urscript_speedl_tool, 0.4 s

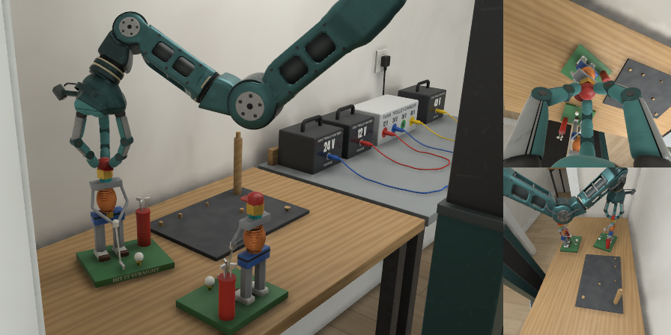R -272 386 1100, 0 100 0, 77 0 64, 23, tips 0 -20 152, 18 10 152, -17 10 152. Camera 606, 1 34 94, 100 -2 0

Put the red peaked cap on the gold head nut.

speedl(in_tool([0.000, 0.000, 0.000, 0.00, 0.00, 0.00]), a=5)
rq_move(207)
set_thumb([0.000, -0.011, 0.003])
set_index([0.008, 0.009, 0.003])
set_middle([-0.009, 0.006, 0.002])
